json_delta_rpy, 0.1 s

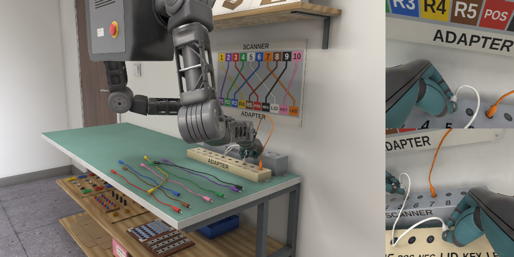R 434 -106 72, 16 62 -77, 97 -25 0, 0, tips 15 36 124, 16 58 125, 7 44 66, -10 42 59. L 538 29 110, 22 -61 -77, -94 -34 1, 0, tips 15 -37 124, 16 -60 125, 7 -45 66, -10 -42 58. Base. Camera -510 -971 444, 60 77 -20, 79 -61 0

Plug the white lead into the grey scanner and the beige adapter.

{"right": {"grip": 0.01}, "left": {"position": {"x": 0.3, "y": 0.0, "z": -0.4}}}
